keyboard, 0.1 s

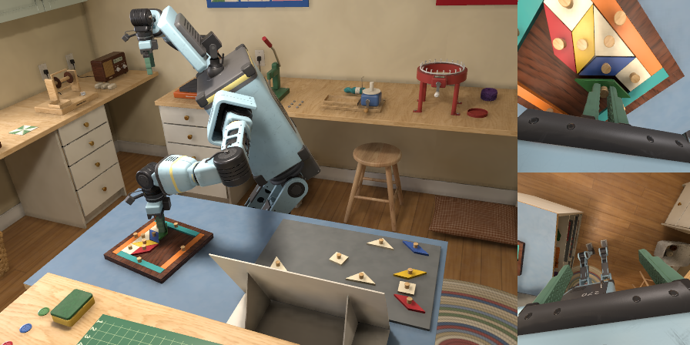R -505 524 1954, 0 100 0, -11 0 99, 110. L -413 917 1326, 0 100 0, 0 0 100, 13. Base. Camera 971, -4 48 88, 100 8 0

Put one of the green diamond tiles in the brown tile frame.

L> f1 x13
